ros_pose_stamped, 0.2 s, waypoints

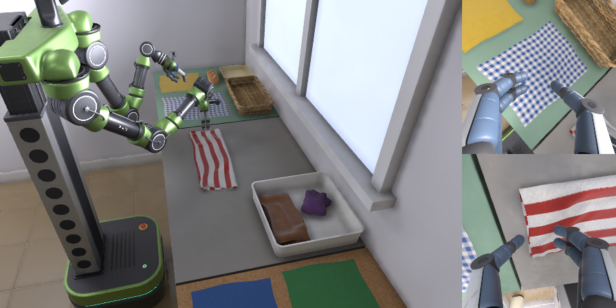R 546 204 60, 1 -7 -100, -3 -100 7, 46, tips 0 -32 145, 12 31 146, -12 31 147. L 467 472 192, 44 31 -84, 70 -70 11, 36, tips 0 27 145, 12 -26 147, -12 -26 146. Base. Camera 346 -1266 975, 18 78 -60, 97 -23 -1
right_pose: {position: {x: 0.5462, y: 0.2044, z: 0.0600}, orientation: {x: 0.999, y: -0.015, z: 0.003, w: 0.036}}
right_gripper: {position: 0.0458}
right_thumb: {thumb_x: 0.0000, thumb_y: -0.0320, thumb_z: 0.1453}
right_index: {index_x: 0.0115, index_y: 0.0311, index_z: 0.1462}
right_middle: {middle_x: -0.0115, middle_y: 0.0309, middle_z: 0.1465}
left_pose: {position: {x: 0.4665, y: 0.4715, z: 0.1916}, orientation: {x: -0.880, y: -0.383, z: -0.275, w: 0.054}}
left_gripper: {position: 0.0358}
left_thumb: {thumb_x: 0.0000, thumb_y: 0.0272, thumb_z: 0.1454}
left_index: {index_x: 0.0115, index_y: -0.0258, index_z: 0.1467}
left_middle: {middle_x: -0.0115, middle_y: -0.0257, middle_z: 0.1465}
base: {forward: 0.0000, left: 0.0000, turn_left: 0.000}

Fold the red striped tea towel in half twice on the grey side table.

right_pose: {position: {x: 0.5447, y: 0.2089, z: 0.0570}, orientation: {x: 0.999, y: -0.013, z: -0.001, w: 0.035}}
right_index: {index_x: 0.0115, index_y: 0.0312, index_z: 0.1461}
right_middle: {middle_x: -0.0115, middle_y: 0.0308, middle_z: 0.1462}
left_pose: {position: {x: 0.4665, y: 0.4711, z: 0.1918}, orientation: {x: -0.880, y: -0.383, z: -0.275, w: 0.055}}
left_gripper: {position: 0.0361}
left_index: {index_x: 0.0115, index_y: -0.0259, index_z: 0.1467}
left_middle: {middle_x: -0.0115, middle_y: -0.0264, middle_z: 0.1464}
